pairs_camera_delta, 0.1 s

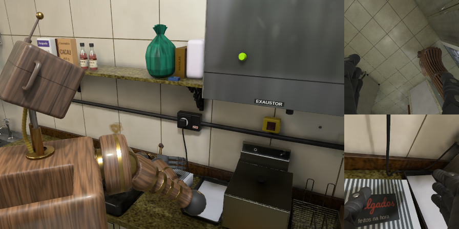R 18 269 1393, 73 21 65, 69 -15 -71, 101, tips 0 -60 145, 23 59 147, 0 58 147, -23 58 146. L -1086 40 911, 0 94 34, 95 -11 31, 126, tips 0 76 145, 23 -74 147, 0 -74 147, -23 -74 147. Camera 888, 0 -94 -34

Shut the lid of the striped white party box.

R: position x=+24 y=-17 z=+47 rotation rx=-7.4 ry=+3.3 rz=+2.5 grip=+1 thumb thumb_x=+0 thumb_y=-1 thumb_z=+0 index index_x=+0 index_y=+0 index_z=+0 middle middle_x=+0 middle_y=+0 middle_z=+0 ring ring_x=+0 ring_y=+0 ring_z=+0 | L: position x=+0 y=+0 z=+2 rotation rx=-0.1 ry=+0.0 rz=+0.0
